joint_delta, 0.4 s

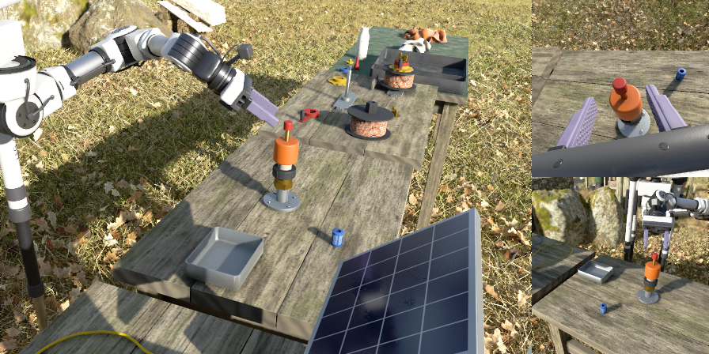R joints -68 102 73 121 120 72 -66, 811 50 222, 82 7 -56, 9 -100 -1, 62. Torso joints 518. Camera 865 -1024 612, -5 89 -45, 99 8 6

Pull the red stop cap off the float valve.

R534488530447526477514477
